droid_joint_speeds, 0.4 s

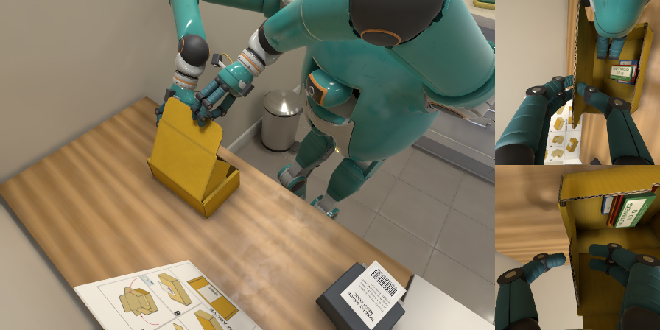R joints 92 77 -73 125 -121 63 155, 533 -184 116, 54 16 -82, -25 97 2, 30, tips 0 -25 129, 12 23 130, -12 23 131. L joints 147 26 -102 117 -115 79 -42, 470 -80 232, 81 -3 -59, -59 -18 -79, 0, tips 0 6 144, 12 -8 147, -12 -7 146. Torso joints 429. Base. Camera 639 346 655, -34 -49 -80, -83 56 1

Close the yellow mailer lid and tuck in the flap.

[0.02, 0.04, 0.03, 0.05, 0.04, 0.02, 0.00, 0.76, 0.000, 0.000, 0.000, 0.000, 0.000, 0.000, 0.000, 0.000, 0.000, 0.00, 0.00, 0.00, 0.00, 0.00, 0.00, 0.00, 1.00, 0.000, 0.000, 0.000, 0.000, 0.000, 0.000, 0.000, 0.000, 0.000, 0.000, 0.000, 0.000, 0.000]
